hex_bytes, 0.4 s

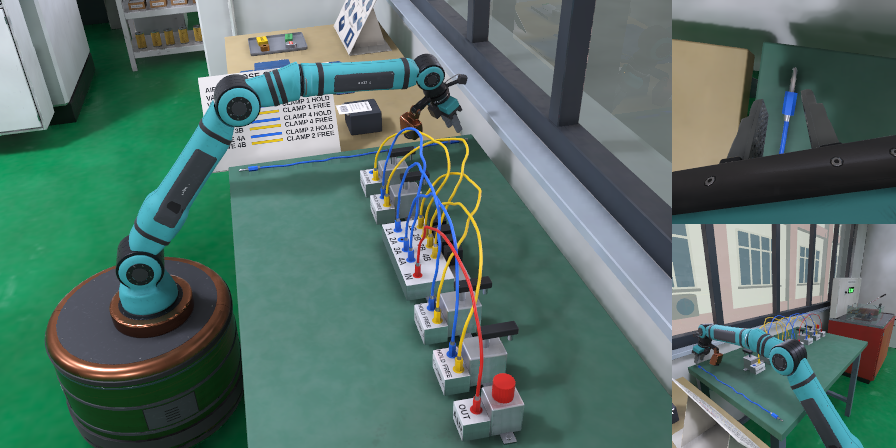R 302 942 1925, 40 89 23, 50 0 -87, 35. Base. Camera 1001, -4 55 83, 100 7 0

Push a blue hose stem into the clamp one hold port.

74A80C93F80D7FE7E9AF4800800800
